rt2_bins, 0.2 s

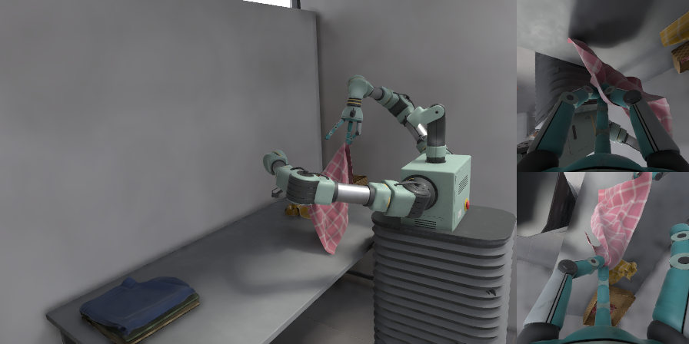R 393 -59 1208, 10 24 -97, 99 -9 8, 62, tips 0 -6 145, 86 50 138, -10 7 146. L 454 179 1006, -23 -57 -79, 93 -36 -1, 0, tips 0 3 147, 1 -10 145, -7 -5 147. Base. Camera -318 1409 1492, 62 -75 -24, -78 -62 -8

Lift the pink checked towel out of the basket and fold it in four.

0 130 127 118 128 130 129 170 128 128 128 128 128 128 128 128 128 125 144 136 138 122 138 163 128 128 128 128 128 128 128 128 128 128 128 128
